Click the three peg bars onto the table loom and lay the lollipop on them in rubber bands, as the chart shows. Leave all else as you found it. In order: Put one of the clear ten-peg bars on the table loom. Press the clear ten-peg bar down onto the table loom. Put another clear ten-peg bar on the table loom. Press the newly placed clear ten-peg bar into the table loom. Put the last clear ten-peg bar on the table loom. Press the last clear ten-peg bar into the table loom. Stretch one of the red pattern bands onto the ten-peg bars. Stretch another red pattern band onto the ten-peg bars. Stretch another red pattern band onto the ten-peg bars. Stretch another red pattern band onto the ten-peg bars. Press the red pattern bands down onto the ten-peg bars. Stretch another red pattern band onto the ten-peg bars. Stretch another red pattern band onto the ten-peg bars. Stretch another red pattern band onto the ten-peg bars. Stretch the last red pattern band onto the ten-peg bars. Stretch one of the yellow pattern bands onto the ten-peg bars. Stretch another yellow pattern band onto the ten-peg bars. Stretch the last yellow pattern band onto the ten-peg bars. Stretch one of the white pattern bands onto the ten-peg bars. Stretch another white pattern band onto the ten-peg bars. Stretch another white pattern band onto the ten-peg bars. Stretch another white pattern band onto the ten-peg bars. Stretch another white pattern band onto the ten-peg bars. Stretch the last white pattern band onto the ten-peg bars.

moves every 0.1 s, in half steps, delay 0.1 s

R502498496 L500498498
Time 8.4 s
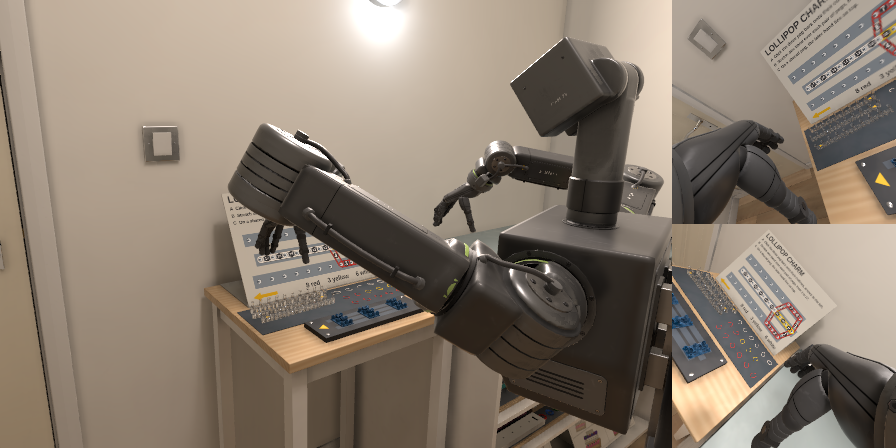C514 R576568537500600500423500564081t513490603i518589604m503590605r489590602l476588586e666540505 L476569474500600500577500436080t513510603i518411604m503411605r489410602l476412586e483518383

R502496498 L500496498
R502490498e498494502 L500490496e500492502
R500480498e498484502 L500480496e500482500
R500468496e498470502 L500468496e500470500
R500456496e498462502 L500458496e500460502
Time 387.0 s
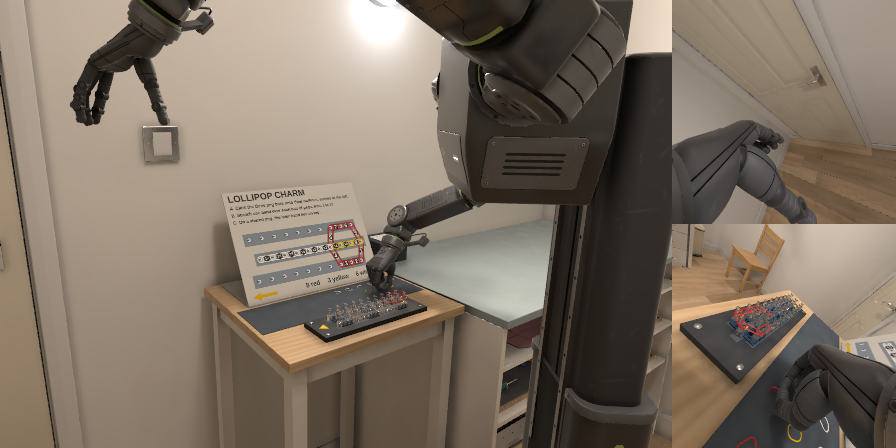C514 R533615540505600495424500435000t514535591i516543592m506537555r492534549l482534545e596534521 L429503412500600500600500492080t513510603i518411604m503411605r489410602l476412586e487451342

R500502498
Rr500501499
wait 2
Ri501495497
Rt501503498i501497498m500500502r500500501l500500501
Rt501499499i500501499m500498504r500499505l501498503
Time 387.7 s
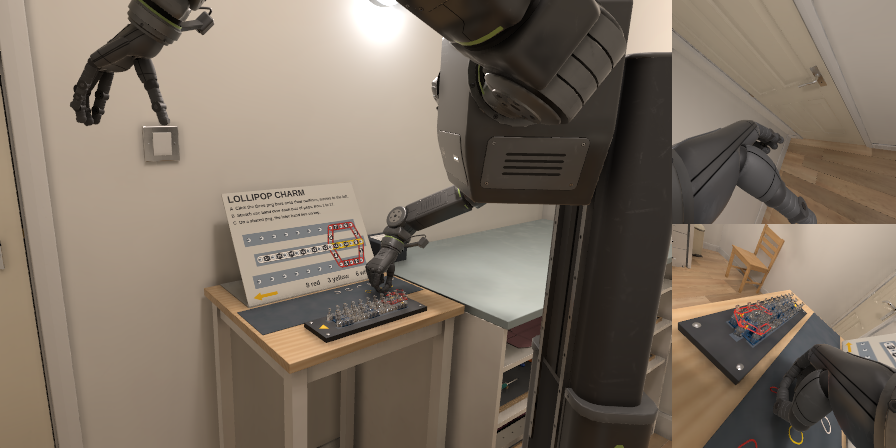C514 R532615540505600495424500435000t514535591i516543592m506537554r492536548l482535544e596534521 L429503412500600500600500492080t513510603i518411604m503411605r489410602l476412586e487451342

Rt500497500i499504500m499500505r500499504l501498505
Rt500496500i499504500m499500505l500499503
Rt500497500m500501504r500500502
Rm500500503l500500502
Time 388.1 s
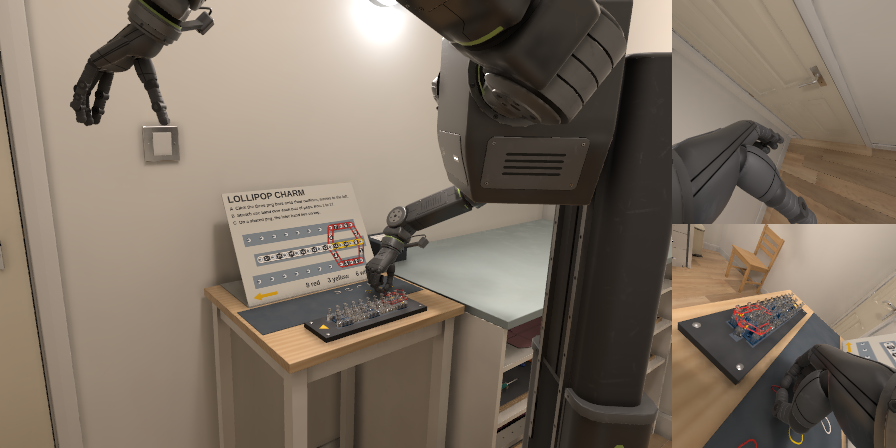C514 R532615540505600495424500435000t514532591i515547592m505537560r492534552l482533548e596534521 L429503412500600500600500492080t513510603i518411604m503411605r489410602l476412586e487451342

Rr500500502
Rr500500502
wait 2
Rt500503500i500496500r500499501
Rt500505500i501495500
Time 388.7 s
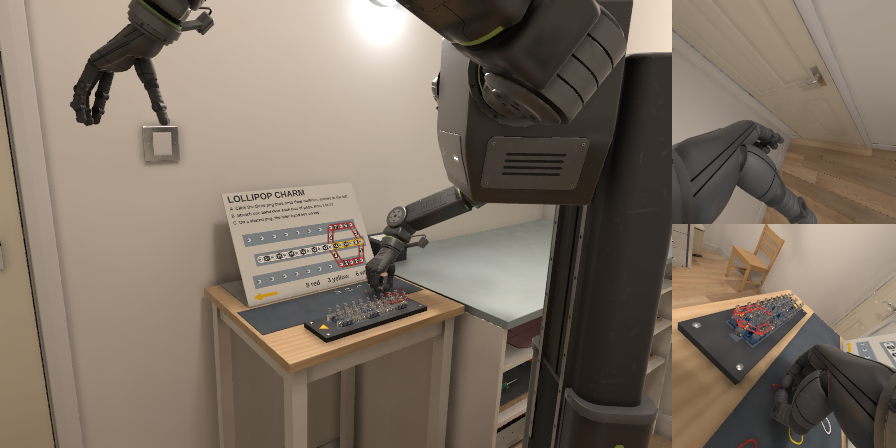C514 R532615540505600495424500435000t515531590i515548592m505536562r492534555l482533550e596534521 L429503412500600500600500492080t513510603i518411604m503411605r489410602l476412586e487451342

hold
Rt500504500i501495499
Rt500504500i501495498
Rt500505500
Rt500505499i500495497
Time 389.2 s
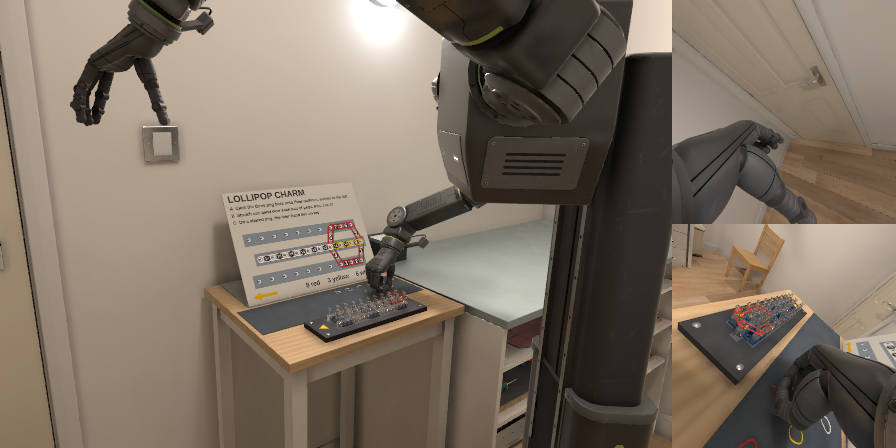C514 R532615540505600495424500435000t514535591i516544593m505536562r492533556l482533550e596534521 L429503412500600500600500492080t513510603i518411604m503411605r489410602l476412586e487451342

Rt500503498i500496497
Rt501506496i501492495m500500498r500500498l500500498
Rt502507495i502491494m500500497
R502496498r500500497l501500498
R502490498m500500497l501501498
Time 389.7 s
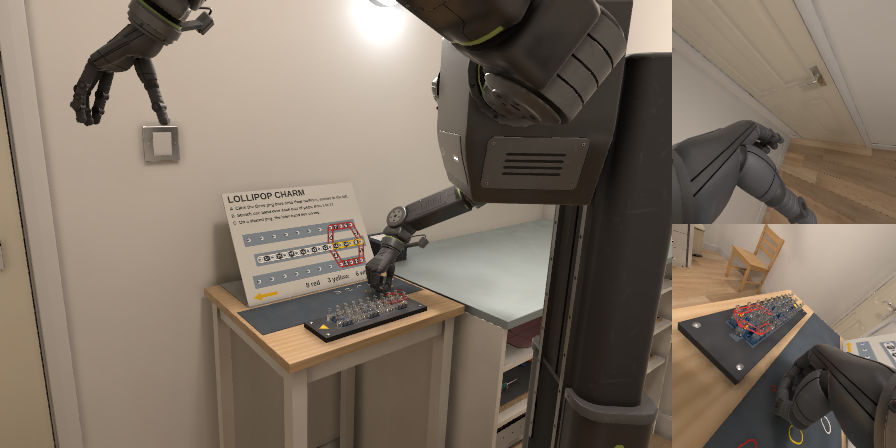C514 R532615540505600495424500435000t514536592i516544593m505537561r492533554l482533548e596534521 L429503412500600500600500492080t513510603i518411604m503411605r489410602l476412586e487451342

R502482498m500500497r500500498
R502476498r500500498l500500498
R502472498m500500497r500500498l500500498
R502472498r500500498e510480510
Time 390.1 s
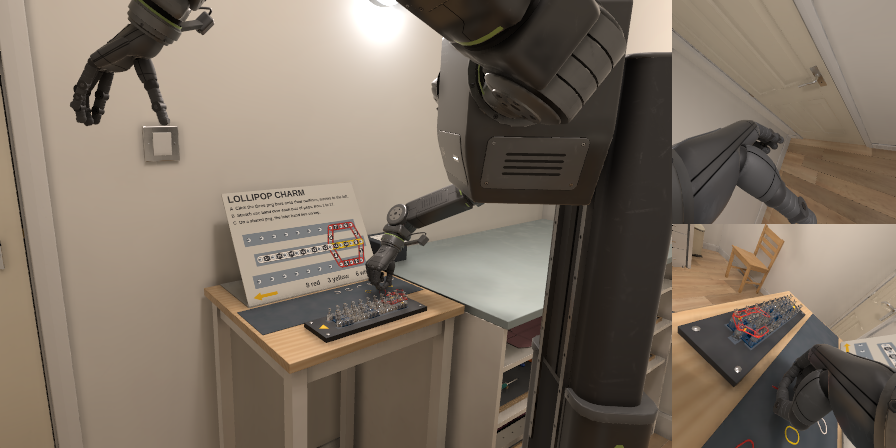C514 R532613540505600495424500435000t514536592i516544593m505537557r492533552l483534546e597533521 L429503412500600500600500492080t513510603i518411604m503411605r489410602l476412586e487451342

R502476498m500500498r500500498l500500498
R502484498m500500498r500500498
R500490498r500501498l500501498
Rm500501498
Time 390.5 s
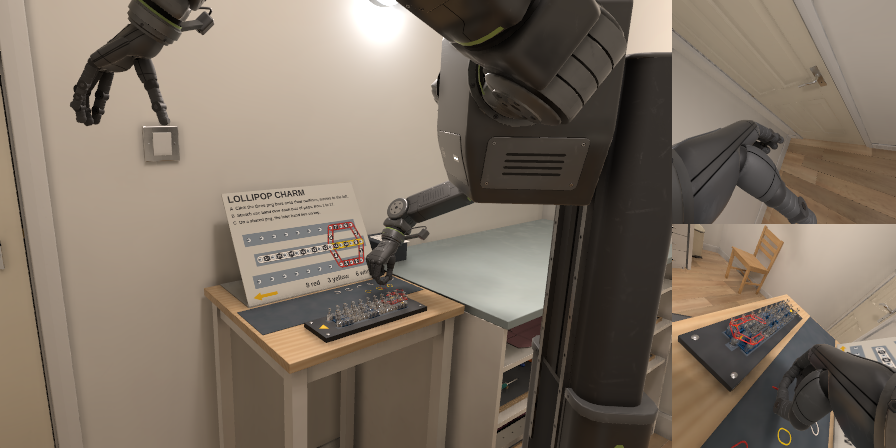C514 R532609540505600495424500435000t514536592i516544593m505537555r492533549l482533544e599530522 L429503412500600500600500492080t513510603i518411604m503411605r489410602l476412586e487451342

hold
Rr500501499l500501499
hold
hold
R502498498r499501499
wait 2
R500488492r500501500
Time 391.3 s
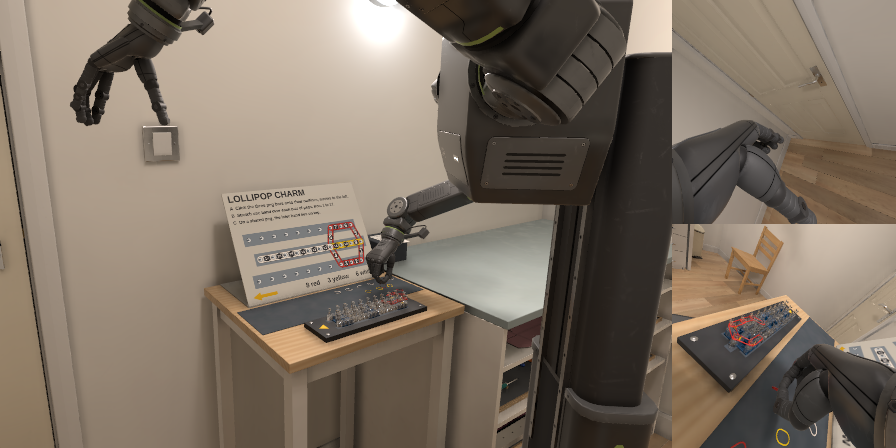C514 R532609540505600495424500435000t514536592i516544593m505538553r491535547l482535542e599530522 L429503412500600500600500492080t513510603i518411604m503411605r489410602l476412586e487451342

R498478484502502500500
R496464472502504502500
R493458460502504502500
R491460448502506504500
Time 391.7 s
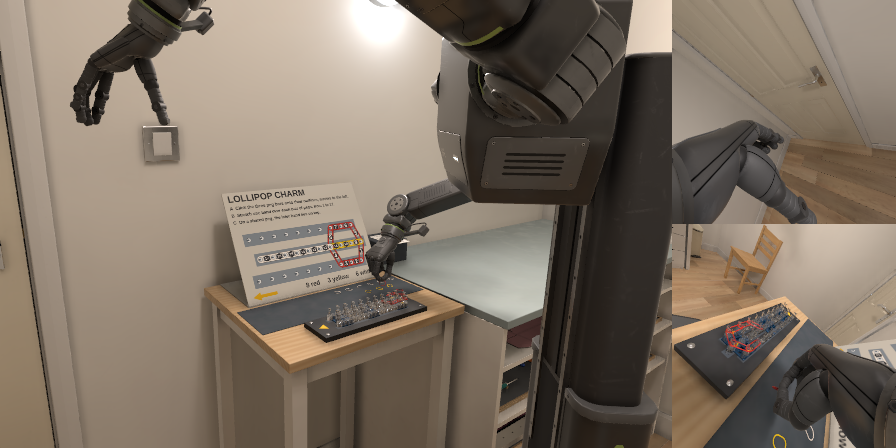C514 R532607538505600495424500435000t514536592i516544593m505538553r491536547l482535542e601528522 L429503412500600500600500492080t513510603i518411604m503411605r489410602l476412586e487451342

R489470440504506504500e530500472
R487484428504508504500e527518456
R483494422504510504500e525524454
R483498424504510504500
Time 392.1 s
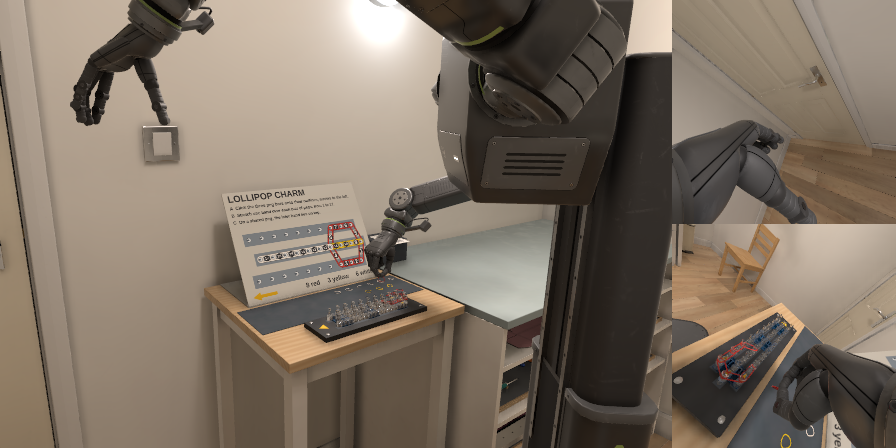C514 R530601529503600498422501438000t514536592i516544593m505538553r492536547l482535542e606527518 L429503412500600500600500492080t513510603i518411604m503411605r489410602l476412586e487451342

R485502430504508504500
R491506446
R493514460502504502500
R498522478
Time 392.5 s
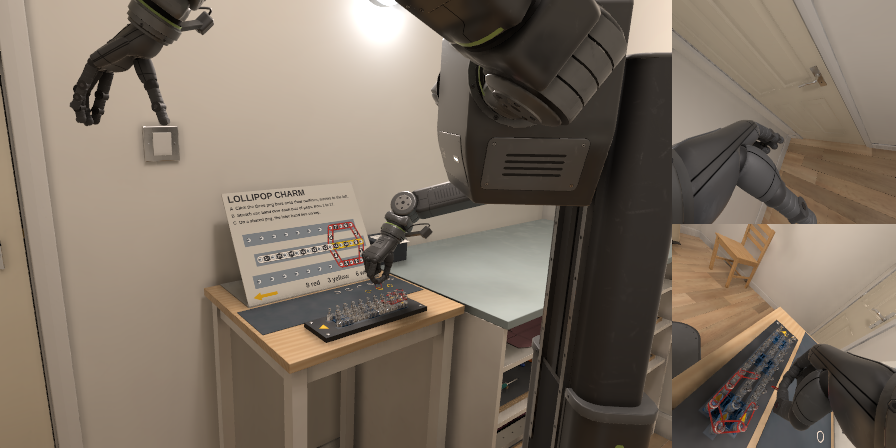C514 R527601518501600500419501442000t514536592i516544593m505538553r492536547l482535542e609530512 L429503412500600500600500492080t513510603i518411604m503411605r489410602l476412586e487451342

R502526488
R506522498
R508512502
R510506506
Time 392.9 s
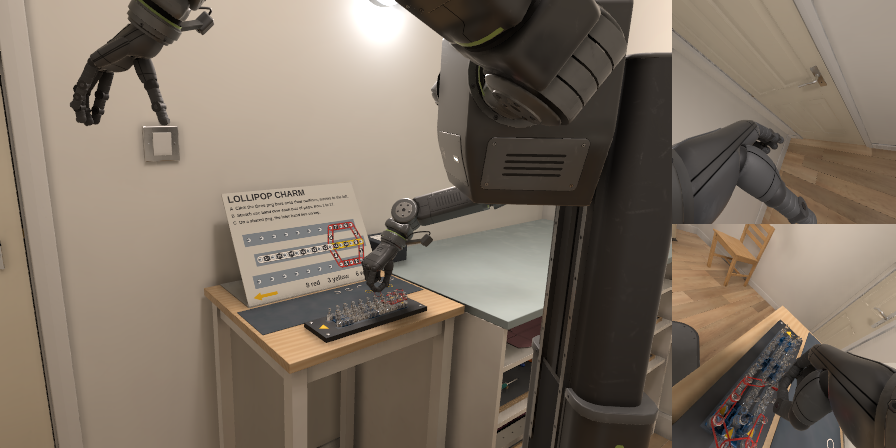C514 R527605515501600500418501443000t514536592i516544593m505538553r492536547l482535542e609532510 L429503412500600500600500492080t513510603i518411604m503411605r489410602l476412586e487451342

R510502504
R512502502
R514504500
R514504498
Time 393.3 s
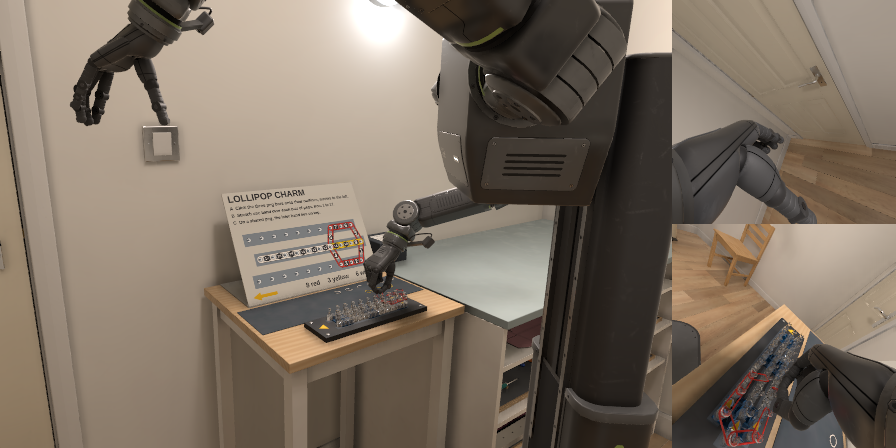C514 R528606516501600500418501443000t514536592i516544593m505538553r492536547l482535542e609532510 L429503412500600500600500492080t513510603i518411604m503411605r489410602l476412586e487451342

hold
R504500504
R498500512
R496500514
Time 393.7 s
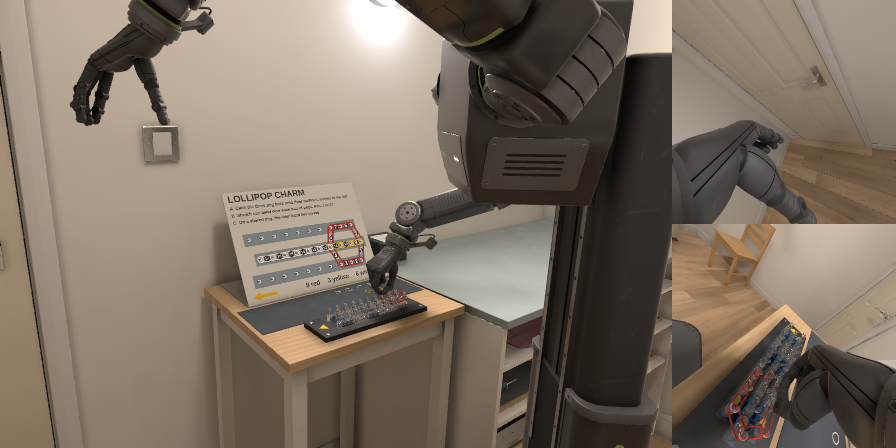C514 R530607516501600500418501443000t514536592i516544593m505538553r492536547l482535542e610532509 L429503412500600500600500492080t513510603i518411604m503411605r489410602l476412586e487451342

R498500512
R504498506
R510498500
R516498498
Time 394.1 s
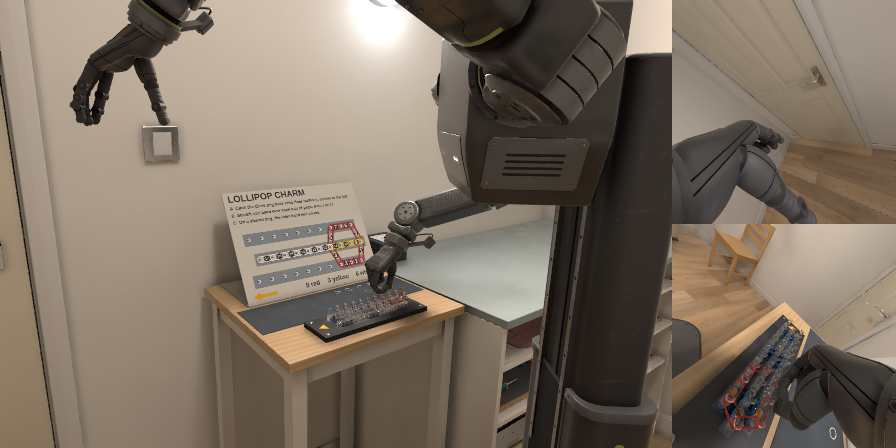C514 R529607518501600500418501443000t514536592i516544593m505538553r492536547l482535542e609532510 L429503412500600500600500492080t513510603i518411604m503411605r489410602l476412586e487451342

R520498500
R524498504
R526500506
R526500506
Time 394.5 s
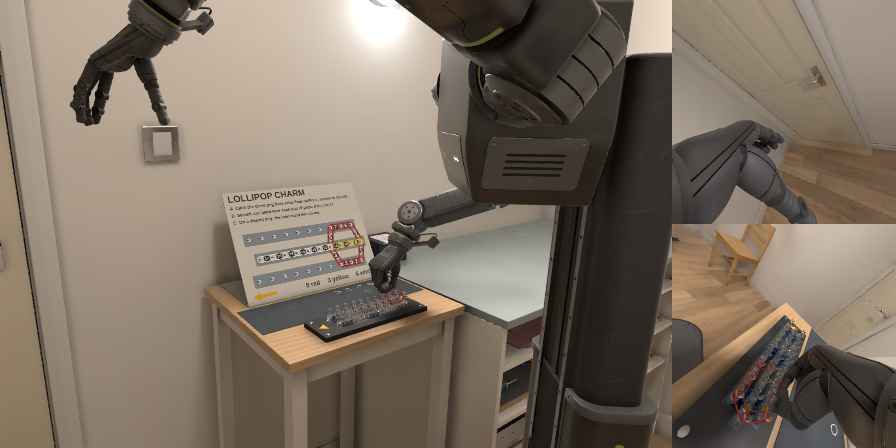C514 R532607518500600500418501443000t514536592i516544593m505538553r492536547l482535542e611531509 L429503412500600500600500492080t513510603i518411604m503411605r489410602l476412586e487451342

R526500506
R522502506
R516502506
R508502506
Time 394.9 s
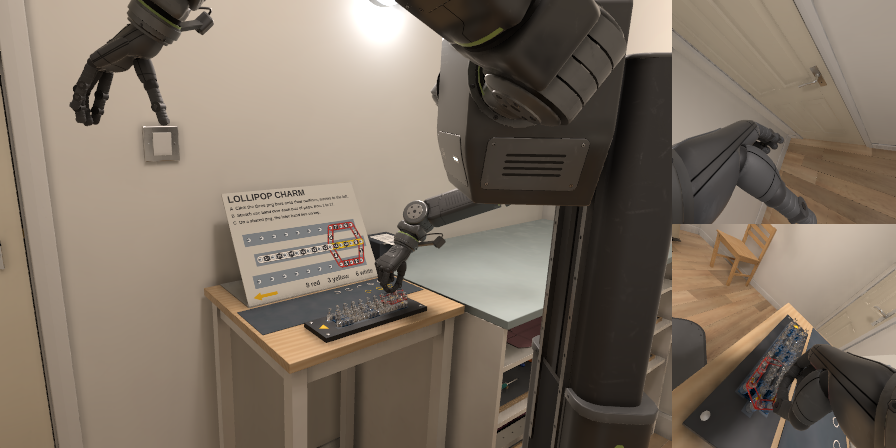C514 R536607519500600500418501443000t514536592i516544593m505538553r492536547l482535542e613529508 L429503412500600500600500492080t513510603i518411604m503411605r489410602l476412586e487451342

R502500508
R496500510
R494498512
R492496514
